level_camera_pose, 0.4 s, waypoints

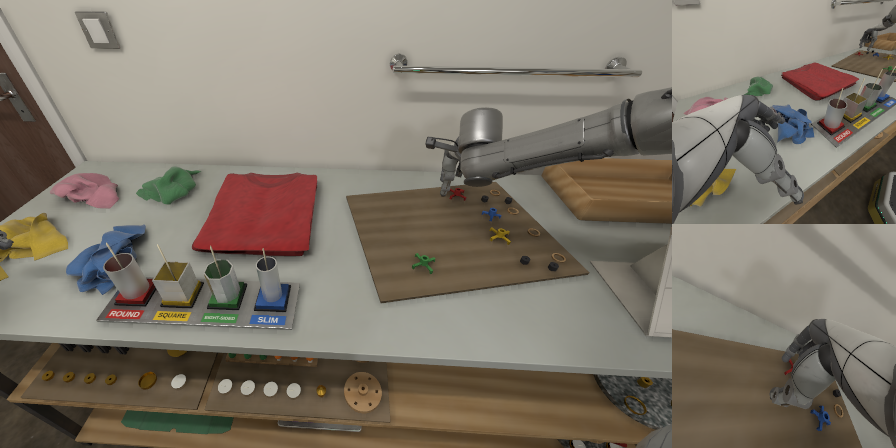R 286 450 703, -5 100 7, 27 -5 96, 30, tips 13 19 134, 16 82 135, 7 47 80, -11 44 72. L -623 390 354, 48 87 -14, -30 0 -96, 104, tips 9 10 133, 25 -112 135, 7 -113 135, -11 -113 131. Base. Head -15 40. Camera 537, 0 64 77, 100 0 0
R571613426495600507527495596030t500500500i500500500m500500500r500500500 L344597338548587486470500404104t500500500i500500500m500500500r500500500 B500500500 E500500

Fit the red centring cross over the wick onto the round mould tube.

R590617440495600508531494595030m501500500
